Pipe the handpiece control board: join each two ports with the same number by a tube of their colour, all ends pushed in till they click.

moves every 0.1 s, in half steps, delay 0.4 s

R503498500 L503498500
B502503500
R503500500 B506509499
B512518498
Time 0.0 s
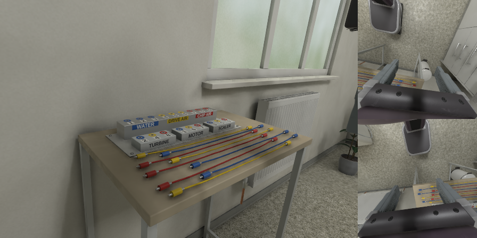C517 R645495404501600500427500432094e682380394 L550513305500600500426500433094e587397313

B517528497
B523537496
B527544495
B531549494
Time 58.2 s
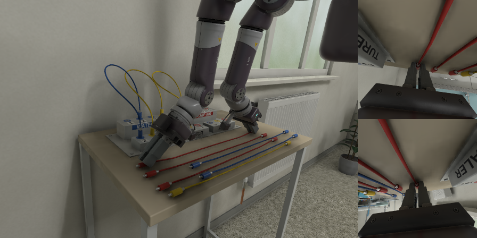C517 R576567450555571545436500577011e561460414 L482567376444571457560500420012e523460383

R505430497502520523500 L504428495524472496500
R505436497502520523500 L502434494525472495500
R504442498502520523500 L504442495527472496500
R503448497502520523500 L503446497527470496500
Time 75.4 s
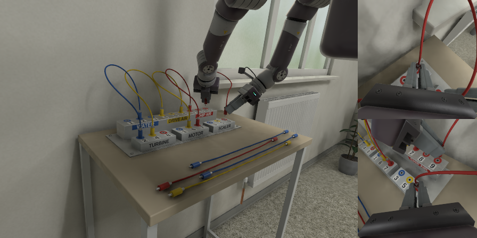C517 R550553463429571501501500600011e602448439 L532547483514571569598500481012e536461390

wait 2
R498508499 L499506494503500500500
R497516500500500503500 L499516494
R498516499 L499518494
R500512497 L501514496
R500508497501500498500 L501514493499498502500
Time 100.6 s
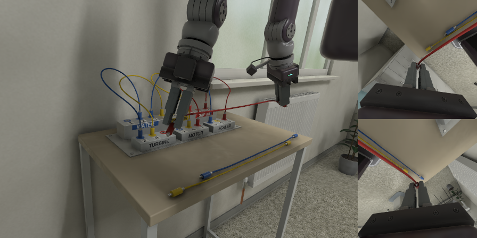C517 R588533430532592523487480597011e578413410 L499533354477594474596517478012e520412359

R461470517500520531500 L510472542531486494500
R447474527502518532500 L507478552531490494500
R440478533504516534500 L503482559531494494500
R429482543502512535500 L499486568531496494500
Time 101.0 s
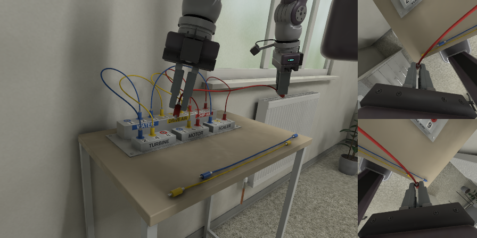C517 R584525430516597518510480598011e587403408 L501524358484598493599516497012e522402350

R423486551502508535500 L495490576533498494500
R418494557502506535500 L493498582533502494500
R415498560504502534500 L489502584532504495500
R414502564504500534500 L487508582531506497500
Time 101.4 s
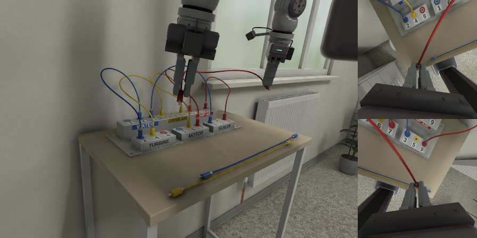C517 R572520436494598518527484595011e592398408 L502520370488598514599511507012e523397347

R414506564505498532500 L487514580531508497500
R416514566505496532500 L485522578531508497500
R419522565506494533500 L482530576530508498500
R424532565506492533500 L481542572530508498500
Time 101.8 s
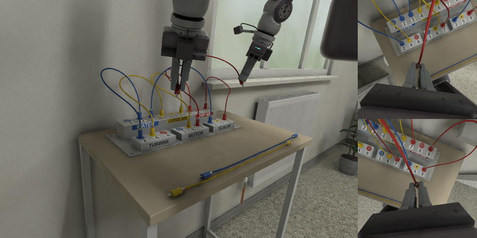C517 R554520448471594520534491594011e591402414 L500520388492593537600505508012e521401349

R431544563506490531500 L478554565530508498500
R444558553506492528500 L480568550527506499500
R460568540504494524500 L485580534521504499500
R478570524503496515500 L492582517513502500500
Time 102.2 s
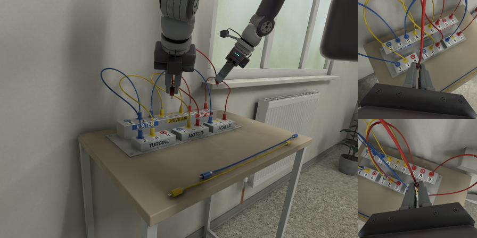C517 R536524463449583521533496594011e588414422 L496526406497583556600502503012e516411354

R492566509502496507500 L496576505507500501500
R500550500 L501558498
R503534497502500501500 L503538497
R504518495 L503518497
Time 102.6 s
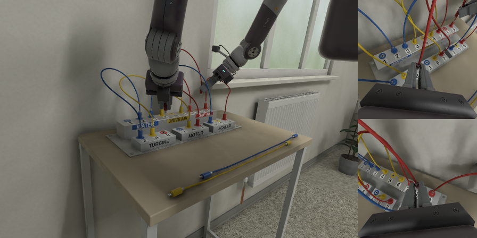C517 R524537473434572519528500596011e585434431 L492541416501572569600500499012e508431359

L503506497
hold
hold
hold
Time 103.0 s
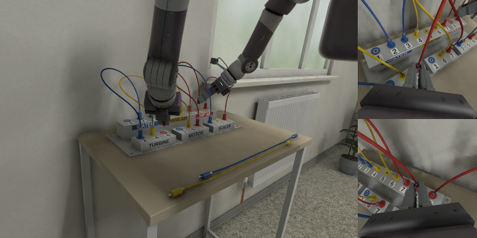C517 R523547474432570519527500596011e585447434 L491552417501570571600500499012e506445360

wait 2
R500508497497500500500 L498506499
R498520499 L498514499500500503500
R500520500 L498516499
R501514498500500500500 L501514498
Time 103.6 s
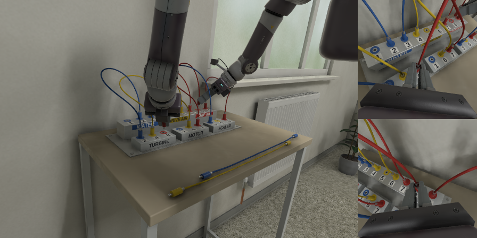C517 R524547474432571519527500596011e585447434 L491552417501571571600500499012e506446360

R504514495498500499500 L501506498
R505524494498500496500 L500504500
R508536491496500492500 L499504502
R512546489494500488500 L497504503
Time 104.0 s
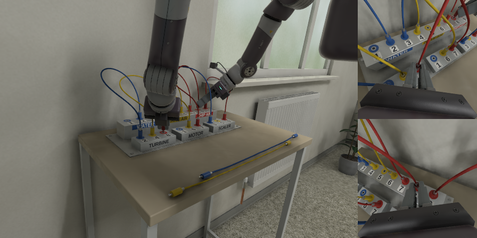C517 R523551474432571518527501596011e585451434 L491556417500571571600501499012e506448360

R512548489
R508538491495500491500 L499506502
R502520494497500495500 L501512498496500499500
R498506499498500499500 L505522494493500499500
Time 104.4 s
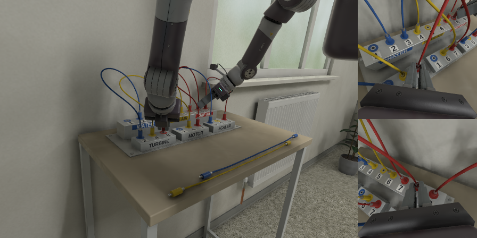C517 R523552474431570518527501596011e585453434 L491556417500570571600501499012e505450361

R496502499 L506530489490500500500
R494504501500500500500 L507538488488500498500
L507538488
R494502501 L506528492491500498500
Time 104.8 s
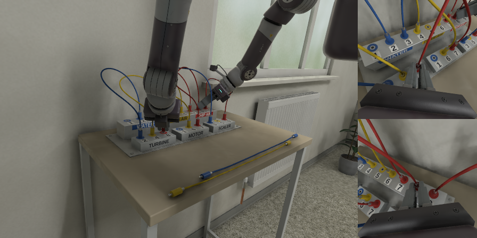C517 R523553474432571518527501596011e585454434 L491557417500570571600501498012e505450361

R497500500 L504514495496500499500
R498498499 L501500498500500500500
L500496500
hold
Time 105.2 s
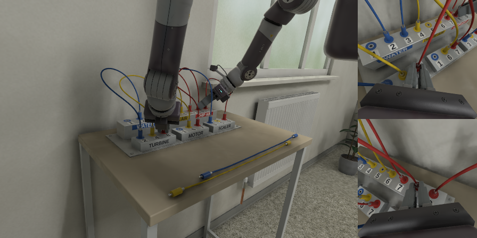C517 R523553474431570518527501596011e585454434 L491558417500571571600502498012e505452361

hold
R500498497499500502510 L500496500502500501510
R500498497499500502507 L500496500503500500507
hold
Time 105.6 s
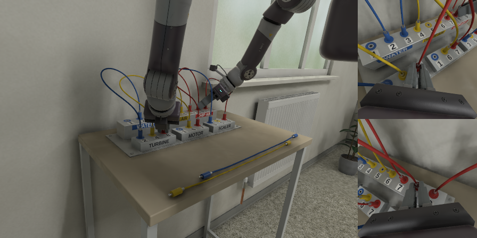C517 R523553474432571518527501596011e585453434 L491558417500571571600501498012e506451361

L503500497500500500500
R505492497 L502494491
R512486494 L501486486
R528472491501500498500 L503472471
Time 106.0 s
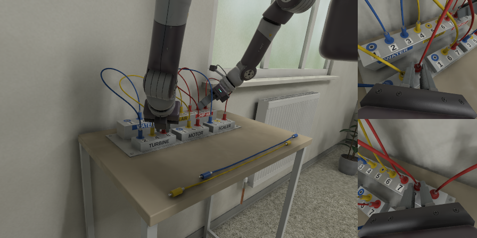C517 R523553474432571518527502596018e585453434 L491558417500570571600501498019e505451360

R547452487501500496500 L504456454497500500500
R562436481500502490500 L503442443490500502500
R573428477501502483500 L502438437482502503500
R575426474503502474500 L502438437475504505500
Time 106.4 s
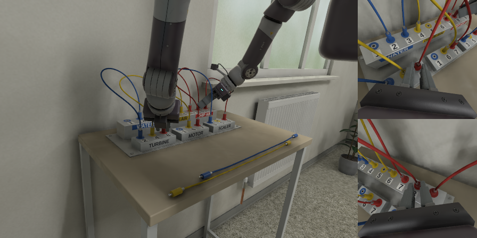C517 R526550474432571518527501596018e586449434 L491555414500570571600501499019e505448359

R571432470504500467500 L504438441470504509500
R568446460503498464500 L508440442466506511500
R569460450502496463500 L512442440464508512500
R571472441501494460500 L516448436464508512500
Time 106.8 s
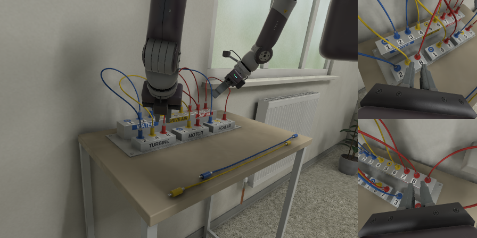C517 R539538470439576520528498596018e591434433 L491544402499577564600503498019e505435354

R576482435501492460500 L519458433464506512500
R577492431500492462500 L521470430464508512500
R578498432497492462500 L521480430466508511500
R574506434496490461500 L520490431465508508500
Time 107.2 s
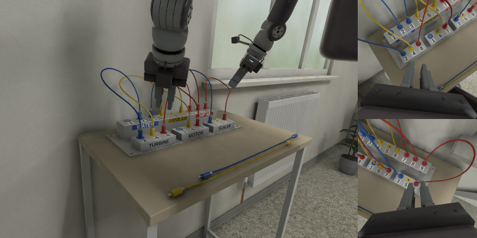C517 R553527461460589522525488596018e594415424 L493531390494590544599511492019e512416350

R572512437497488462500 L517498434465508508500
R568516442497486462500e485500480 L516508439464510507500
R564520444496484463500e481512482 L517512441464512507500
R558524447496484463500 L517516447465512508500
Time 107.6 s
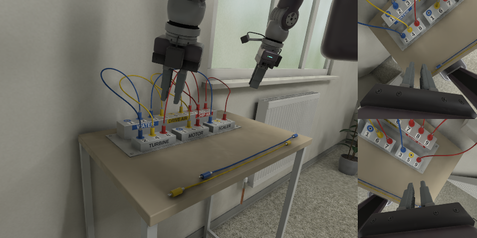C517 R570525448485597520515482597018e595406416 L497525375488597521597516483019e520405347

R553526453496482463500 L513520452468514508500
R547528461496480466500 L511524458468516508500
R539532467498480468500 L509530464469516506500
R533534472500480469500 L508534471469518506500
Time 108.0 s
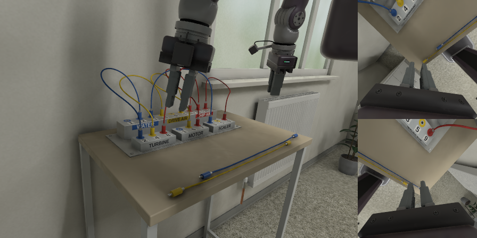C517 R584529436509598518499482598018e592405412 L500527362484599497595515472019e522403349

R527536476501478470500 L509536474469520506500
R524538480503476471500 L505538478470520509500
R518540484504474473500 L504542483473522511500
R512542489506474474500 L503546490476524511500
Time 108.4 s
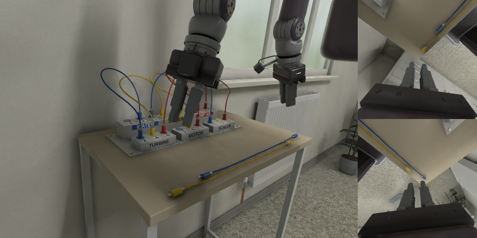C517 R593536428531593519480486597018e585412410 L502533354477594476590511458019e523410356

R508546493506474477500 L502552494476526511500
R503550497508474478500 L501554498477526512500
R501550498509474479500 L500556500479528514500
R501544498510478485500 L500550500483524512500
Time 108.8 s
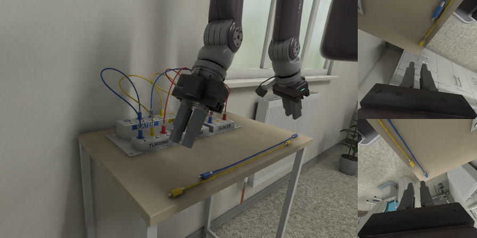C517 R597546425547583530458491590018e572429406 L503544350464584460580505440019e527426368

R500532497508484491500 L501538498490518510500
R500518497504490495500 L503522500495510506500
R501506498 L503508500499504502500
hold
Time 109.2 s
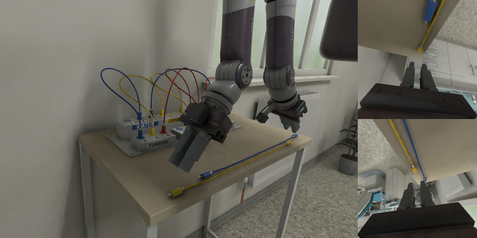C517 R598555424552573543442494581018e566442401 L503555349450574455568501427019e532441375

R500500500
hold
hold
hold
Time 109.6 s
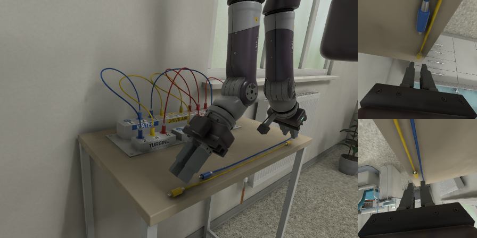C517 R598559424552570548437493577018e564449397 L503559350445570455563500422019e535450377

hold
R501508498 L503508500
R500520500 L503520500
R500528500 L503528500
R500530500 L504530498
R500522500500498500500 L503524500
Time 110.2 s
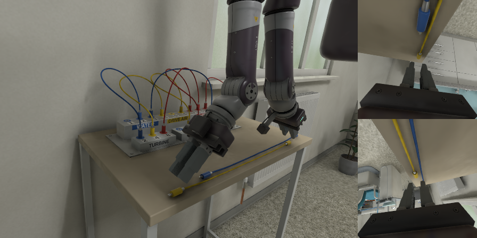C517 R598559424552571548437493577018e564450398 L503559350445571455563500422019e535450377

R501514498 L501514498
R501506498 L501506498e506508479
hold
hold
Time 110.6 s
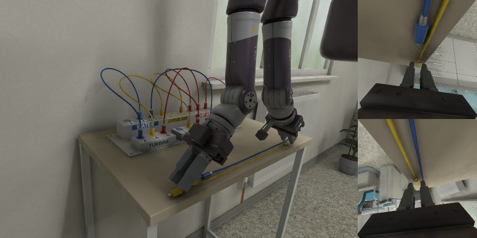C517 R597565425552570548437494577018e564456398 L503566350445570455563500422019e536456377

hold
R501500498498500499481 L501500498500500500481
hold
hold
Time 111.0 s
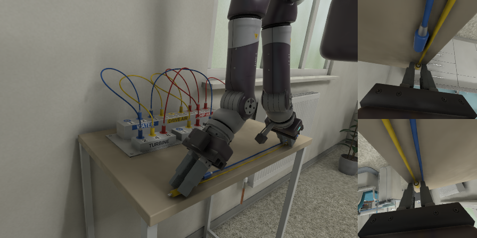C517 R597567425552570549436493577018e564457398 L503567350445570455563500422019e536457375

hold
hold
hold
R503486497499506504500 L503486497504494498500
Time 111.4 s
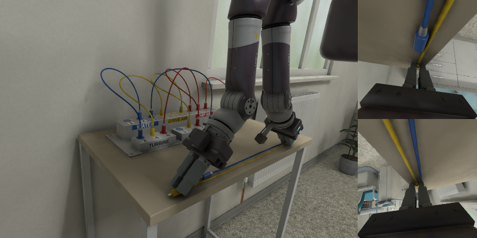C517 R597567425552570549436494577011e563457398 L503567350445570455563500422012e536457375

R504466498497514510500 L503468497508488499500
R504444498496522515500 L503446497514480499500
R505430497496528517500 L504430495518474499500
R504428495496530520500 L504430495520470501500
R504434495495530522500 L504438495521470499500
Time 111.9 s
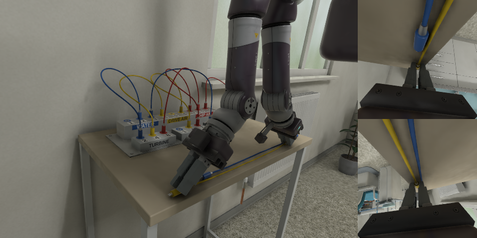C517 R597566425552571548438493578011e564456398 L503566350446571455564501423012e536456375

R504440498495532522500 L503444497521470499500
R504446498497532523500 L504448498521470499500
R503450497497530523500 L504450498521470499500
R502452494498530524500 L506452499523470498500
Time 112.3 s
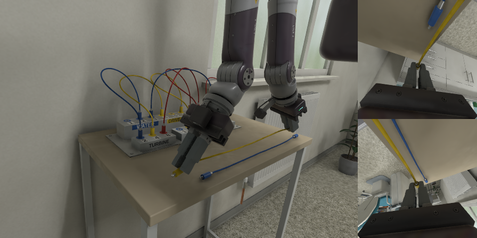C517 R598552424549579536454489588011e569437404 L504553349454578457577510437012e533439371

R502454494498530524500 L507456501523472498500
R499456494498528524500 L510456503524474499500
R497458495497528526500 L515458510524476499500
R492460494499526527500 L519460518525478497500
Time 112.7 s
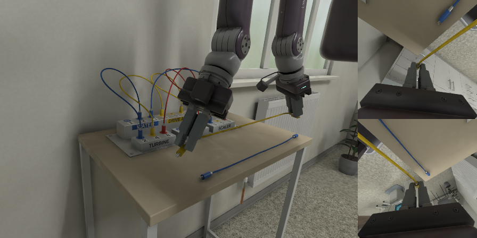C517 R598540424541589522478486596011e578420408 L505541349464585462589518457012e530424364

R485462496497524529500 L520462532527482496500
R479464501499522530500 L519464544529484495500
R469468506499520533500 L516468559532488495500
R462472513499518533500 L514472575533492494500
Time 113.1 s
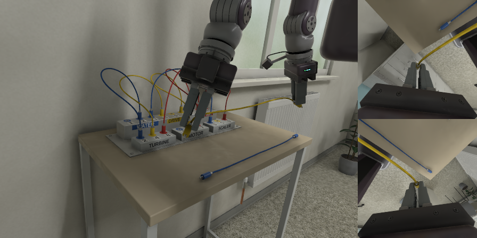C517 R597531423527595514503485599011e589407408 L507532351472592472595523479012e530411355

R452478521500512531500 L509476590533494494500
R447482527502508530500 L502482602533496494500
R443488529502506530500 L497486608532498492500
R444492532502504530500 L494490609531500494500
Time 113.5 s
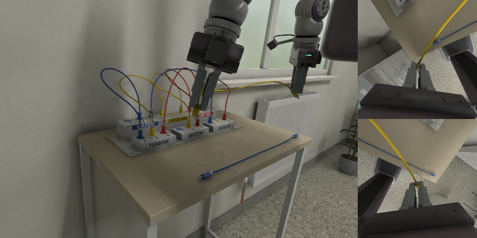C517 R591522423503599510524490597011e600397406 L511523362478597492597522498012e535401348

R442496533501500527500 L493494610529502495500
R444500534503498525500 L490498611528502494500
R443504536504496524500e489522527 L487502611528504494500
R441508537504496524500e486528530 L484504608528506494500
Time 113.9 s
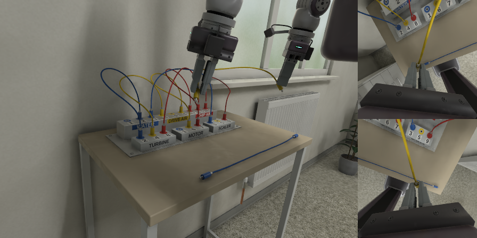C517 R581519428485598510531495595011e602396407 L512520381482598512598518505012e534400351

R443512539505494522500 L482508609528506494500
R444516537507492523500 L480512607528506494500
R444522540508492525500 L478516606528506494500
R444530540508492525500 L474522605528506494500
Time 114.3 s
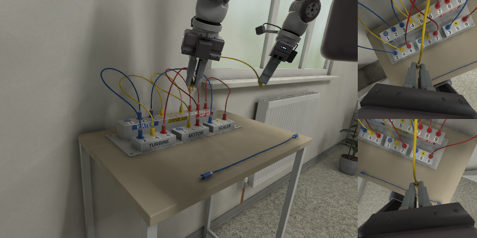C517 R568520436466593511531500595011e601400412 L509520405486594531599512507012e531404359

R446540541508492525500 L471532600529508495500
R450550542510492526500 L467542592529508495500
R461566535510492523500 L468556574527506496500
R470578527506494518500 L473566553522504495500
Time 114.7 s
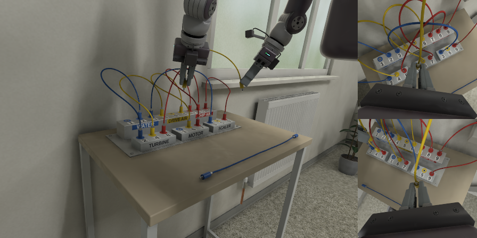C517 R555524445450586513526501596011e598409418 L505522429492587549600506504012e526413369

R483580515503496513500 L482568529515502497500
R495576503 L490564512
R501558498 L497550500
R503540497 L501534496
